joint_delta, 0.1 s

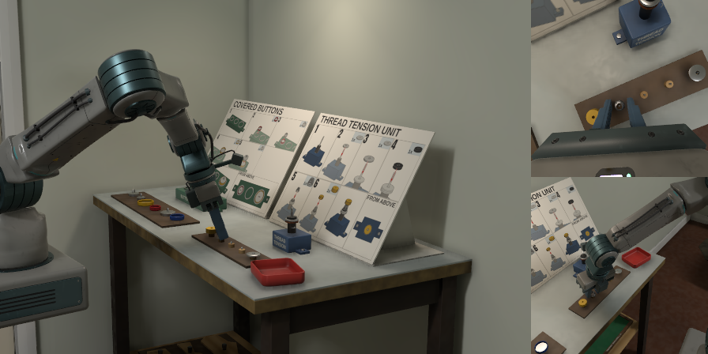R joints 73 57 82 130 -88 60 -95, 495 -100 29, 30 -12 -95, -42 -91 -2, 27. Torso joints 426. Camera -390 -1490 469, 58 80 -19, 81 -59 0

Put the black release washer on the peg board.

R504495508498511502494506
